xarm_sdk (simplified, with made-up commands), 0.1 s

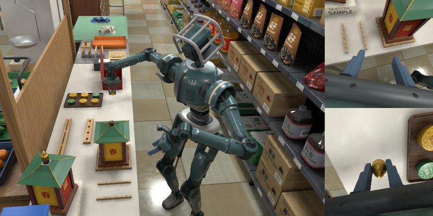R 244 -620 75, 0 -1 -100, 88 -47 0, 29. L 477 189 229, 40 -58 -71, -82 -57 0, 58. Base. Camera 1118 1023 1154, -53 -64 -55, -79 62 4
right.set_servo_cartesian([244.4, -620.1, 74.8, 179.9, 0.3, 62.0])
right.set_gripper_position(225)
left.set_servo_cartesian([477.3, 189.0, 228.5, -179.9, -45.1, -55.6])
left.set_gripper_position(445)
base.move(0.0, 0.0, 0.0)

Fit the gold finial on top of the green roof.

right.set_servo_cartesian([272.8, -581.9, 97.8, 179.9, -0.2, 71.0])
right.set_gripper_position(140)
left.set_servo_cartesian([477.5, 189.0, 229.0, -179.8, -45.2, -55.6])
base.move(0.0, 0.1, 0.0)
